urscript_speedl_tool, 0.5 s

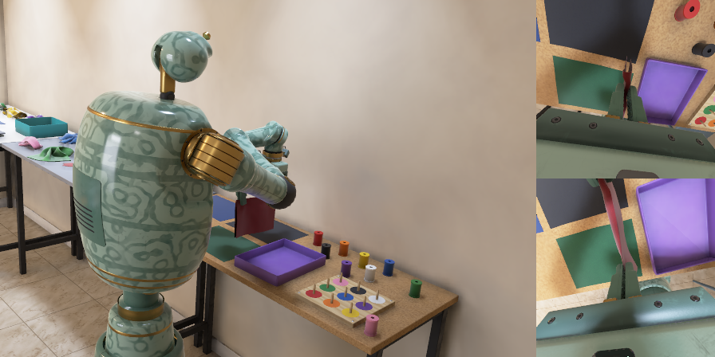R -39 585 1730, 14 98 15, 69 1 -72, 2. L 51 584 1820, 0 100 0, 70 0 -72, 8. Base. Camera 754, 2 28 96, 100 -8 0

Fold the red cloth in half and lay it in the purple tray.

speedl(in_tool([0.000, 0.000, 0.000, 0.00, 0.00, 0.00]), a=5) # right
rq_move(245) # right
speedl(in_tool([0.000, 0.000, 0.000, 0.00, 0.00, 0.00]), a=5) # left
rq_move(244) # left
set_base([0.004, -0.020, 0.000])
